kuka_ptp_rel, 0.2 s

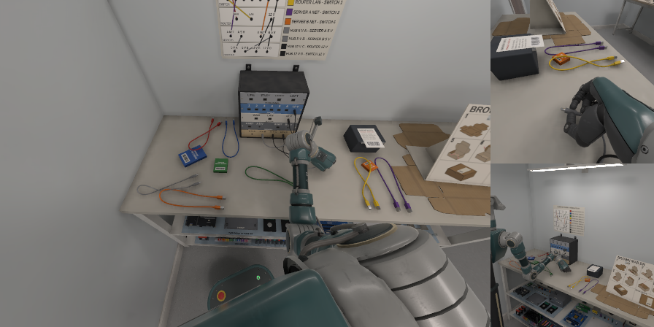R joints 12 8 25 94 -45 -99 121, 412 -513 25, 33 -45 -83, -84 -55 -3, 0, tips 17 35 107, 19 54 108, 6 44 68, -10 41 60, -21 40 54. Torso joints 723. Base. Camera 120 -31 633, 53 -21 -82, -37 -93 0

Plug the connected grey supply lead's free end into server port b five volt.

PTP_REL {A1 -3.73, A2 -0.02, A3 1.93, A4 6.42, A5 8.15, A6 3.22, A7 -0.51}
SET_thumb({thumb_x 0.8, thumb_y 2.3, thumb_z -1.6})
SET_index({index_x -0.2, index_y -1.2, index_z -0.8})
SET_middle({middle_x 1.1, middle_y 0.0, middle_z -2.1})
SET_ring({ring_x 0.1, ring_y 0.8, ring_z -1.5})
SET_little({little_x -0.4, little_y 0.4, little_z -1.5})
